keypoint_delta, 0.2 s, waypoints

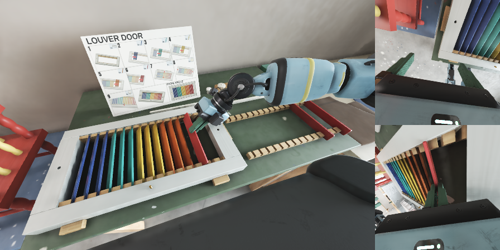R 23 366 278, -61 77 -19, 74 64 21, 5. L -396 230 30, 0 100 0, 96 0 28, 110. Base. Camera 1258, 0 77 63, 100 0 0

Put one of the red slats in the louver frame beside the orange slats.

R497504500503503501497497499 L500500500 B500500500
